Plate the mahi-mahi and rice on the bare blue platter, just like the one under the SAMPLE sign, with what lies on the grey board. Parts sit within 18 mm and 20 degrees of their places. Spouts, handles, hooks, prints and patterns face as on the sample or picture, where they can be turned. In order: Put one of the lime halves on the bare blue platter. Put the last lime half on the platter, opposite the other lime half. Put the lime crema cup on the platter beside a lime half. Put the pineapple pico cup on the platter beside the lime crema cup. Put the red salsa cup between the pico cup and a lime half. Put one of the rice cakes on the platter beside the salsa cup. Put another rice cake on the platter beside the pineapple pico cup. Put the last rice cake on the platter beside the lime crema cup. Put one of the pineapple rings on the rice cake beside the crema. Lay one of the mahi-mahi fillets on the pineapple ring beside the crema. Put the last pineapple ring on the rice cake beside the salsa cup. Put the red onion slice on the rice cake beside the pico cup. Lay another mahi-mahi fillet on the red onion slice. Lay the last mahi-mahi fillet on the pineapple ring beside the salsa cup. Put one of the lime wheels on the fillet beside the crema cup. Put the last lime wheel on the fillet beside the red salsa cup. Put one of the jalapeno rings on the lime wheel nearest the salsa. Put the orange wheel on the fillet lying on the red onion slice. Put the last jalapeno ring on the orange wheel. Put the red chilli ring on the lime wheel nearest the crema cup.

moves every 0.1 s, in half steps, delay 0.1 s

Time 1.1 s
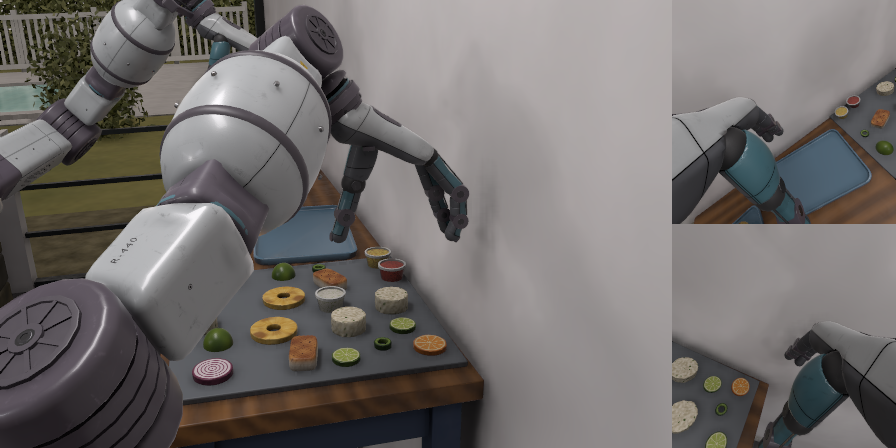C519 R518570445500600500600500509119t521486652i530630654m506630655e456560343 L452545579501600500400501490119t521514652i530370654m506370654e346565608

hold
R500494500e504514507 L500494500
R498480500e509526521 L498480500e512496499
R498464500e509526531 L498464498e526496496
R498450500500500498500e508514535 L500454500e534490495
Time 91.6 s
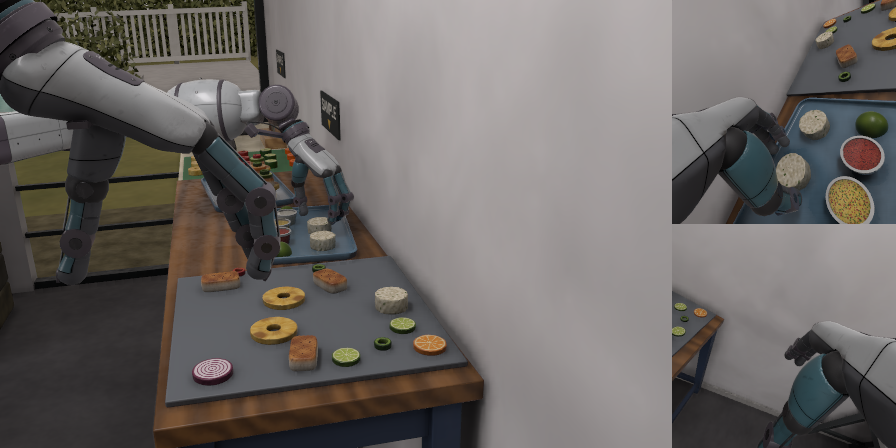C519 R467546366501600500600499509119t521486652i530630654m506630655e393551276 L487608591500600500417500556065t521485653i534399655m509399655e356560606

L507432484500478500500e497476503
L512426469500468500500
L516430451500462500500
L520444434500460500500
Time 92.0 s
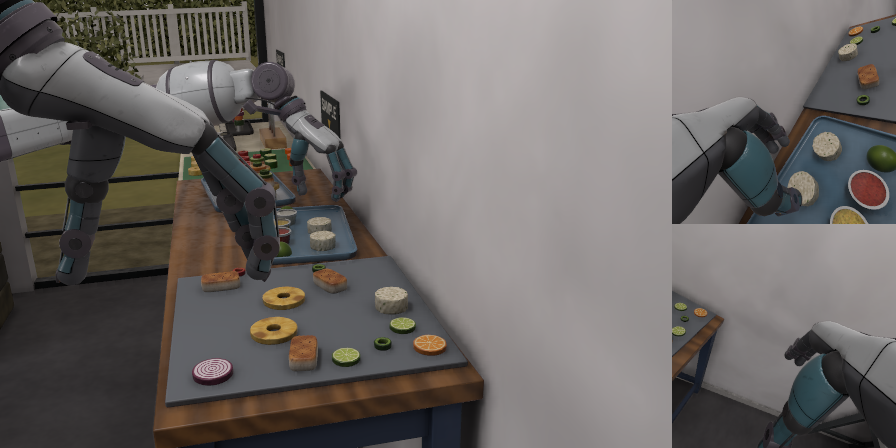C519 R467546366501600500600499509119t521486652i530630654m506630655e394551276 L488594586500600500408500540066t521485653i534399655m509399655e355556606

L522464422502460500500
L520482416502460500500
L520492412500462500500
L518498412500462500500
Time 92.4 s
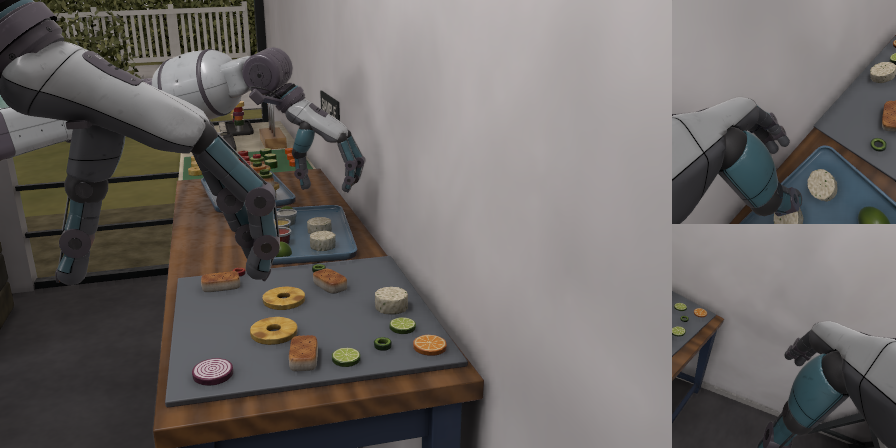C519 R467546366501600500600499509119t521486652i530630654m506630655e394551276 L493587570500600500401500511066t521485653i534399655m509399655e359554605

L519500410500460500500e550496485
L520500412500460498500
L521500411502460498500
L523502411502462500500
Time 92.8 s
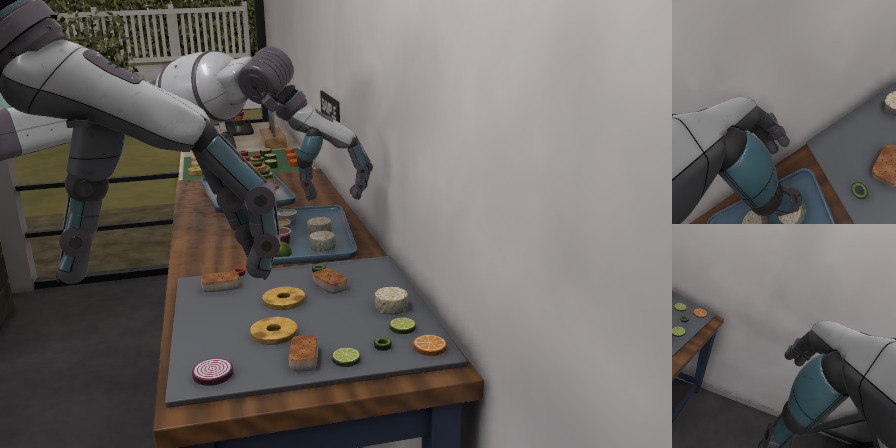C519 R467546366501600500600499509119t521486652i530630654m506630655e393550276 L497587551501600500402501482066t521485653i534398655m509399655e369554602

L528500412500462500500e589498460
L528500414500460500500e594494453
L528500412500460502500e597494446
L528498412502462502500e601496437
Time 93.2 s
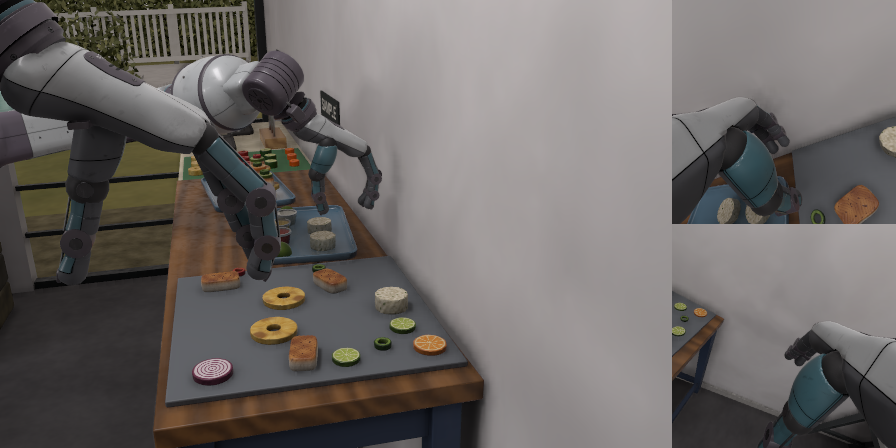C519 R467546366501600500600499509119t521486652i530630654m506630655e393550276 L502587532501600500411501455066t521485653i534398655m509399655e387554594

L530498414502462500500e601496429
L530500414502460500500e598498423
L530502414500462500500e596496415
L530510414500462502500e588482415
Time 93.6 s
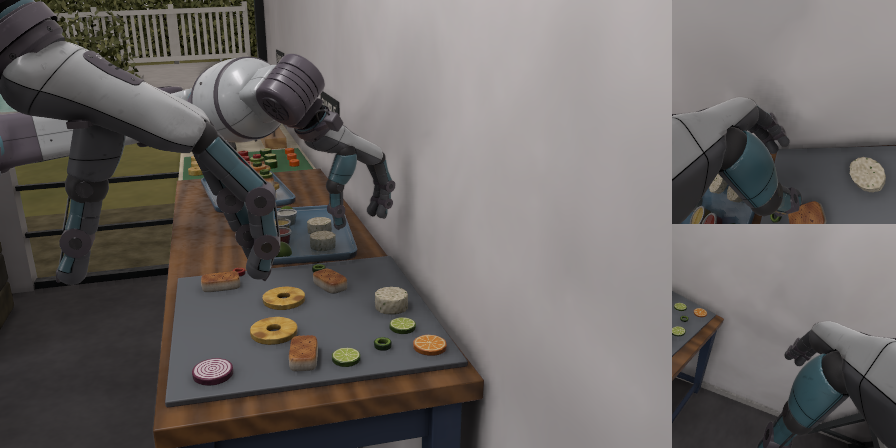C519 R467546366501600500600499509119t521486652i530630654m506630655e393550276 L509587514501600500428501431066t521485653i534398655m509399655e408554580

L533522419502462502500e581458413
L541534425502462500500e571440413
L539548442502466500500e558446420
L532556460500474500500e543460435
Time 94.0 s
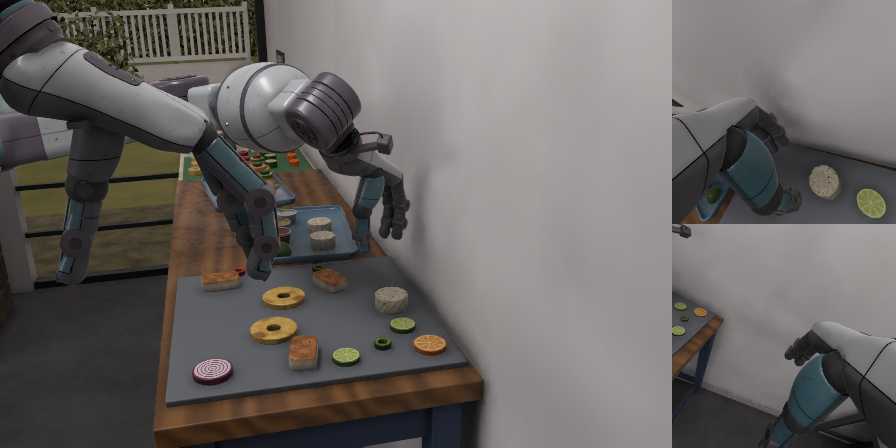C519 R467546366501600500600499509119t521486652i530630654m506630655e394551276 L516593497500600500450500414066t521485653i534398655m509399655e425546562

L522558479500484500500e525470458
L513548493e512484479
L506534499500498498500
L500530500
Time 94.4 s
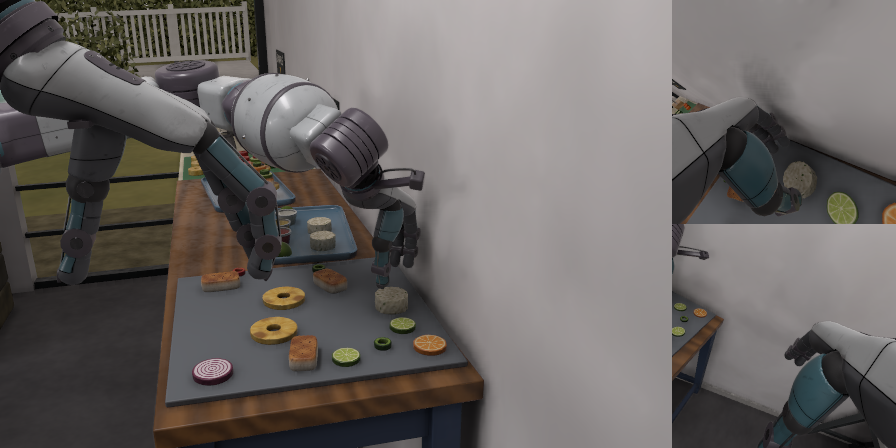C519 R467546366501600500600499509119t521486652i530630654m506630655e394551276 L521604493500600501459500409066t521485653i534398655m509399655e431540552

L500516500
L500508500
hold
hold
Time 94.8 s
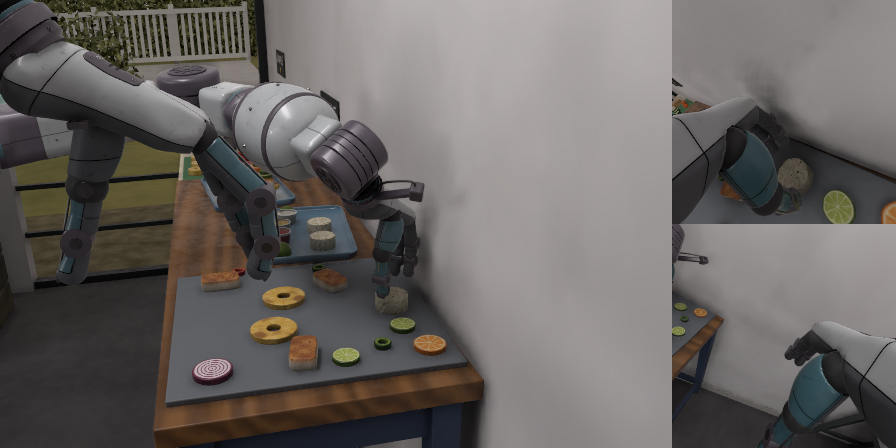C519 R467546366501600500600499509119t521486652i530630654m506630655e393551276 L521607493500600500459500409066t521485653i534398655m509399655e432542551

L500500500
L500508500
L502518498
L502528498
L502528500t500497500i500502500m500502500
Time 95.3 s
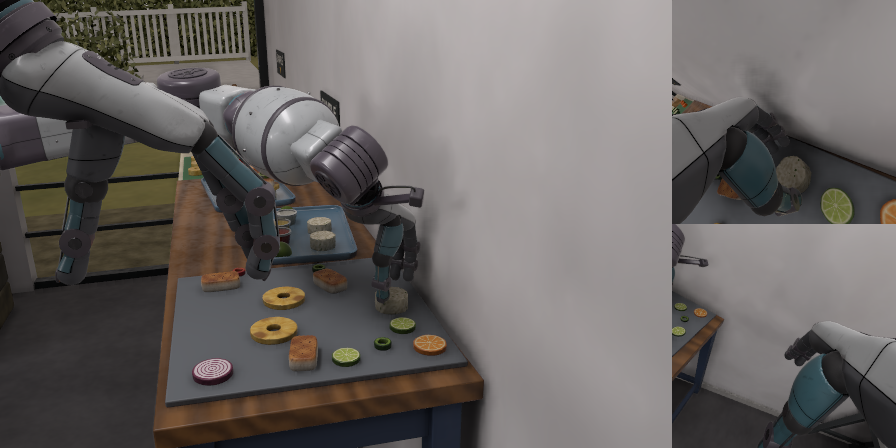C519 R467546366501600500600499509119t521486652i530630654m506630655e393551276 L521609493500600500459500409066t521485653i534398655m509399655e432543551

L500522502t500496500i500505500m500505500
L498514500t500496500i500502500m500502500
L498508500t500499500i500501500m500501500
Li500501500m500501500
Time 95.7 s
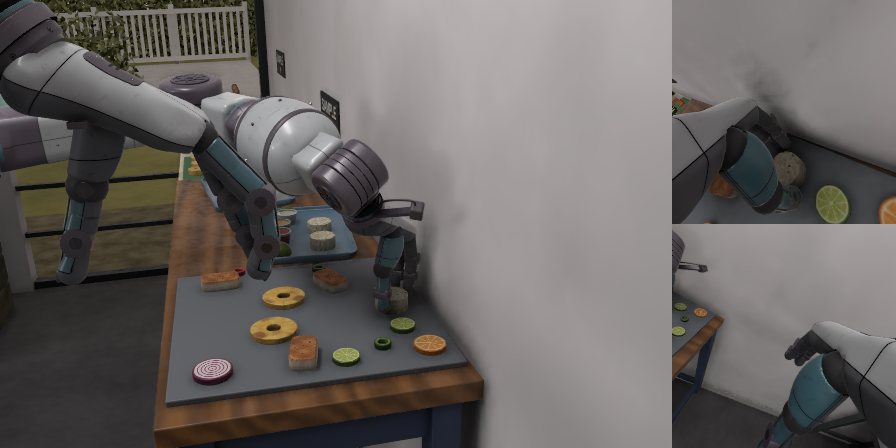C519 R467546366501600500600499509119t521486652i530630654m506630655e393551276 L521614493500600500459500409060t521482653i534402655m509402655e432546551

Lt500497500i500502500m500502500
Lt500499500i500501500
Lt500496500i500504500m500504500
Lt500496500i500505500m500505500
Li500505500m500505500
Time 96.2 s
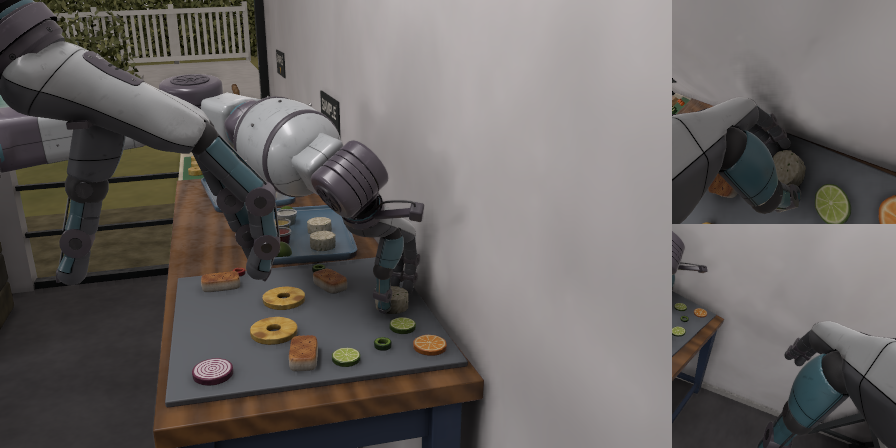C519 R467546366501600500600499509119t521486652i530630654m506630655e393551276 L521614493500600500459500409056t521480653i534404655m509404655e432546551

Lt500497500i500505500m500505500
Lt500500501i500501500m500501500
L500498500t500497500
L500492500
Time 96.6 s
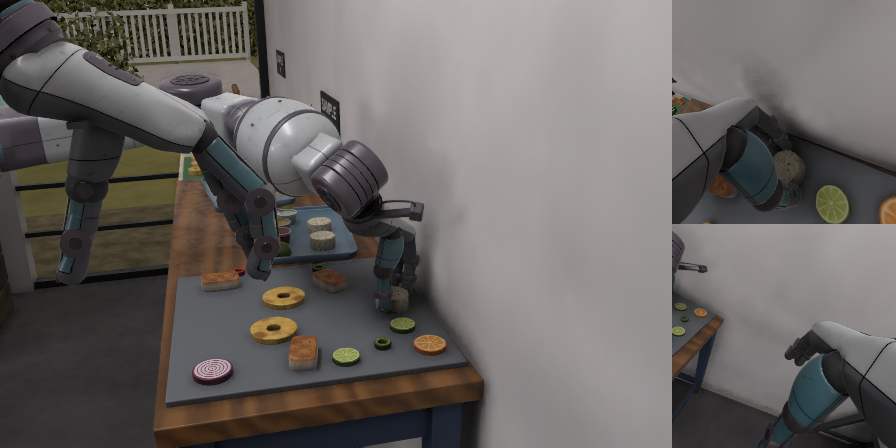C519 R467546366501600500600499509119t521486652i530630654m506630655e393551276 L521614493500600500459500409050t521479654i534409655m509408655e432546551

L500486500t500495499i500502499m500503499e498486500
L500474500e498480500
L500464500e498478500
L500462500
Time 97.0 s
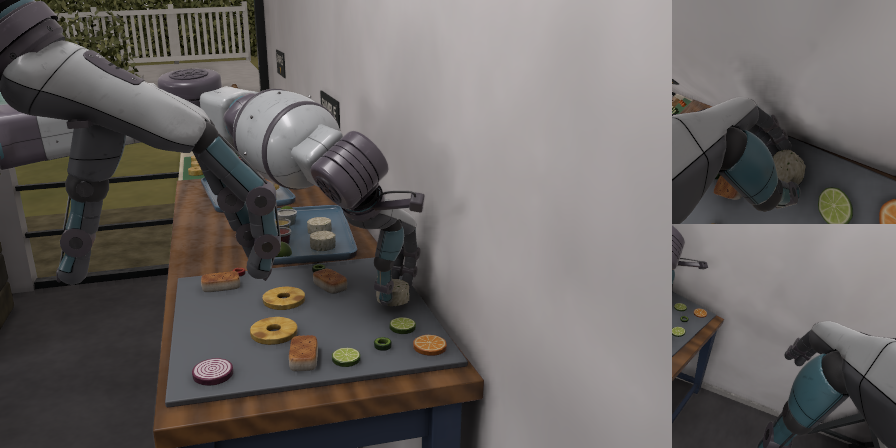C519 R467546366501600500600499509119t521486652i530630654m506630655e393550276 L521610493500600500459500409048t521477653i534409654m509408655e432543551

L502460500
L500478500
hold
L500500500
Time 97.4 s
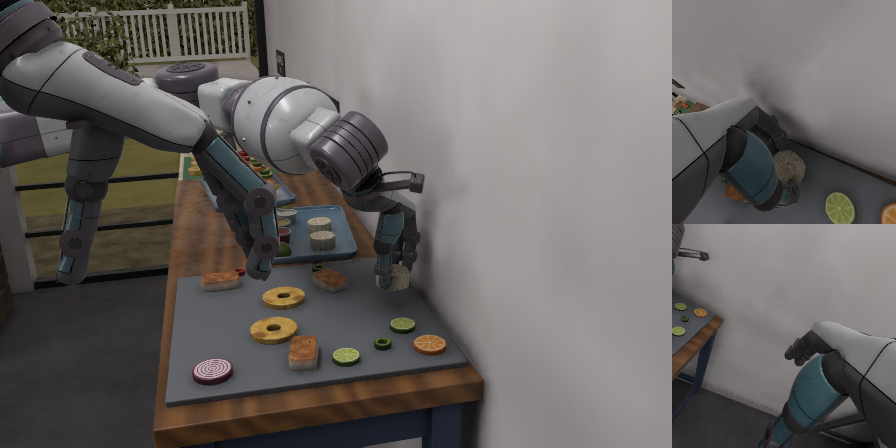C519 R467546366501600500600499509119t521486652i530630654m506630655e393551276 L521604493500600500459500409047t521476653i534410654m509409654e431540551

hold
L500496500
L498484500
L495470503
L488454511
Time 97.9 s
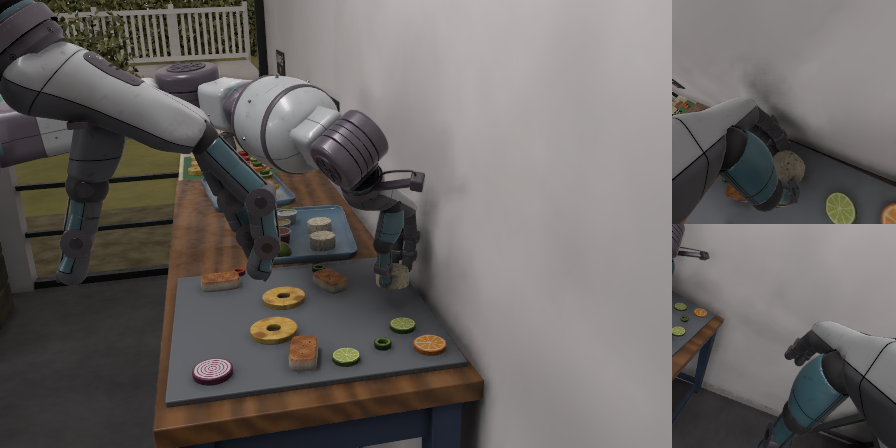C519 R467546366501600500600499509119t521486652i530630654m506630655e393551276 L521603493500600500459500409046t521476653i534410654m509409654e431540551

Re500498500 L483442524500498500500e482450518
L474440551500494500500e466432532
L466446577500492500500e452452553
L463466602500492502500e442480570
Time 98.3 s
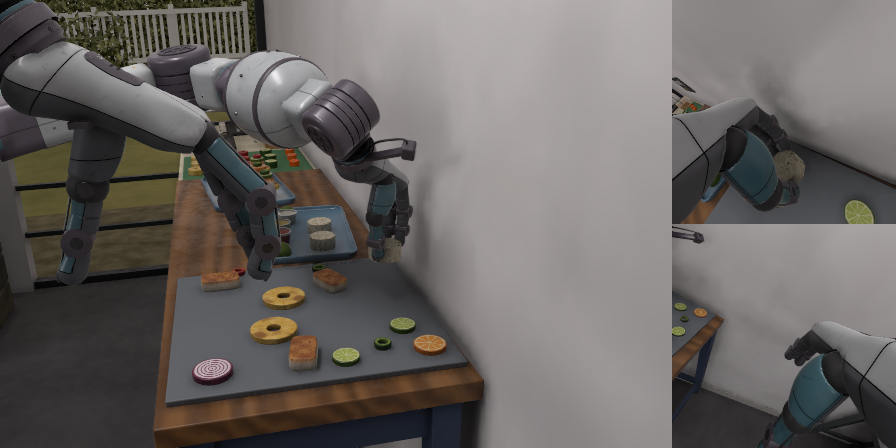C519 R467546366501600500600499509119t521486652i530630654m506630655e393551276 L517592498501600501461501408046t521476653i534410654m509409654e427531556

L469482619500494502500e437498575
L475496626500494502500e434506574
L476498626500492500500e431506570
L476498624500492500500e432506564
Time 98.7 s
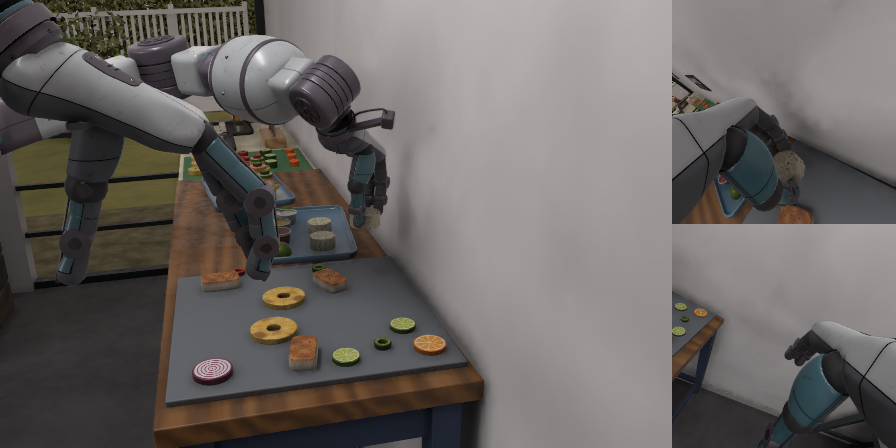C519 R467546366501600500600499509119t521486652i530630654m506630655e393550276 L510587522500600501465501406046t521476653i534410654m509409654e414529571

L474498624500492500500i500501501e433512560
L475500626500492502500e434508553
L475500626500494500500m500502500e433506550
L472500625502494500500t500497500i500502500m500503500e433514548
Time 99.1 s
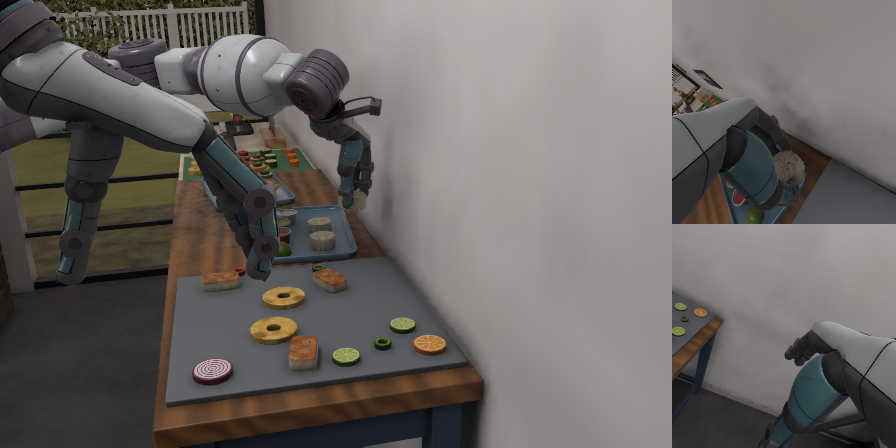C519 R467546366501600500600499509119t521486652i530630654m506630655e393550276 L505586549500600500471500404046t521475653i534410655m509409654e400531584

L472498623502492500500e434514543
L472498623500492500500e437514538
L470498623500492500500e440512534
L468502626502492500500e439514532
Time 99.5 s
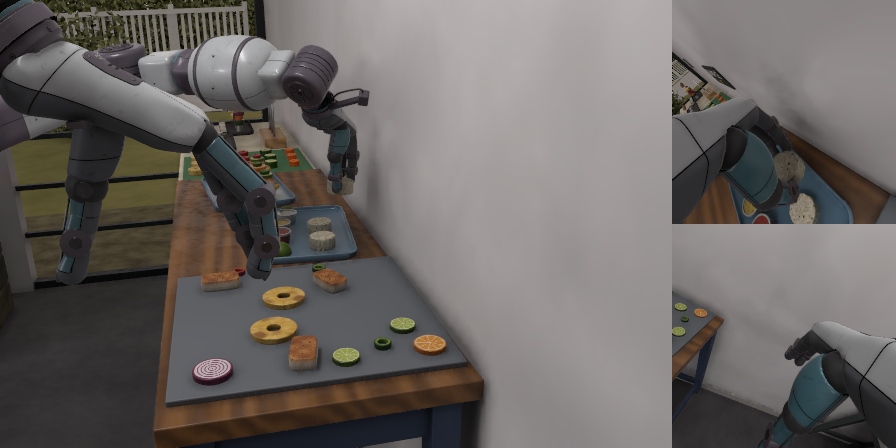C519 R467546366501600500600499509119t521486652i530630654m506630655e393550276 L499586576500600500475500403045t521475653i534411655m509410655e386533593

L468506624502494500500e443516529
Re500498500 L468522618500494500500
L471544609500492500500t500496499m500503499
L477566583502494500500
